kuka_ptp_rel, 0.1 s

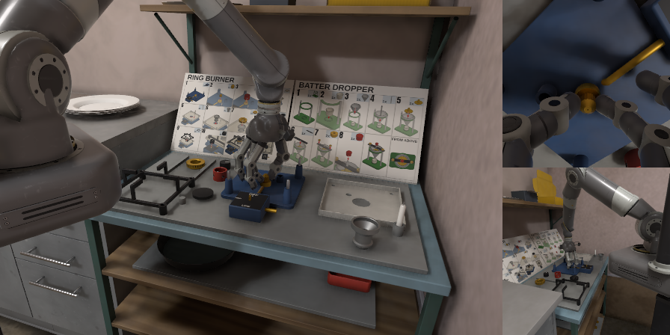R joints -37 51 -40 101 31 52 152, 610 65 839, 0 0 -100, -98 21 0, 13, tips 0 -18 176, 30 59 178, 0 19 179, -30 59 178. Torso joints 769. Base. Camera -9 -561 1231, 61 69 -39, 75 -66 2

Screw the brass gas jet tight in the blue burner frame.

PTP_REL {A1 -0.03, A2 -0.09, A3 0.01, A4 0.23, A5 0.17, A6 -0.39, A7 -0.11}
GRIP(0.0)
SET_thumb({thumb_x 0.0, thumb_y -1.6, thumb_z 0.2})
